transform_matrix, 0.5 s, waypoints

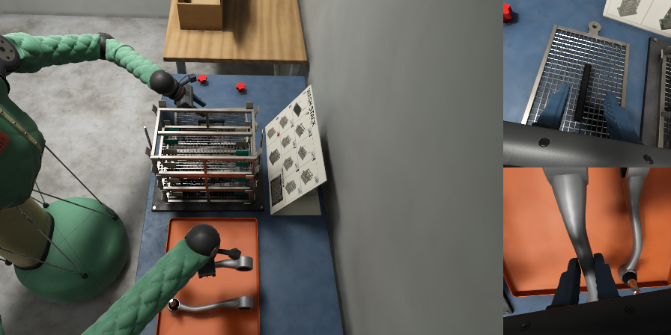R 731 -371 145, -1 0 -100, 7 -100 0, 19. L 722 277 120, 67 1 -75, 2 -100 0, 45. Base. Camera 784 -695 1221, 9 53 -85, 100 -8 5
right matrix: 0.997 0.073 -0.006 0.731 0.073 -0.997 -0.004 -0.371 -0.006 0.004 -1.000 0.145; gripper: 0.019
left matrix: 0.745 0.023 0.667 0.722 0.019 -1.000 0.013 0.277 0.667 0.003 -0.745 0.120; gripper: 0.045
base: 0.000 0.000 0.000

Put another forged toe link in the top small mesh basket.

right matrix: 0.996 0.089 -0.007 0.733 0.089 -0.996 -0.004 -0.243 -0.007 0.003 -1.000 0.293; gripper: 0.000
left matrix: 0.745 0.023 0.667 0.722 0.020 -1.000 0.012 0.278 0.667 0.004 -0.745 0.120
